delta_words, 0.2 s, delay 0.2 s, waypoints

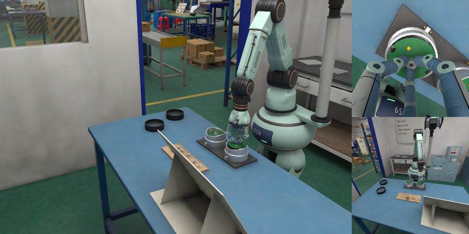R 276 657 1258, -2 100 -5, -60 3 80, 11, tips 0 -12 147, 12 9 147, -12 7 146. Base. Camera 749, 0 39 92, 100 0 0

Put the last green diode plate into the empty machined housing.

R down 28 tipaway 0 close 11t501510495i484487490m513497494 B500500500
